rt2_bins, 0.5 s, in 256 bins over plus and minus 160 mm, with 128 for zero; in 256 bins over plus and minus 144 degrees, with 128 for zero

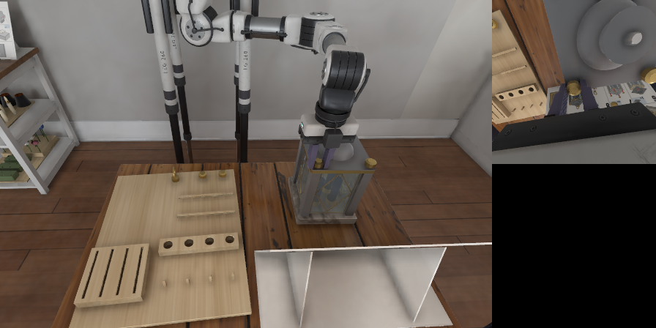R 718 286 223, 0 0 -100, 0 100 0, 25. Base. Camera 1183 65 646, -74 8 -67, 8 100 3

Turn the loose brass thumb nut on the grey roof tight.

0 129 128 128 128 128 128 171 128 128 128
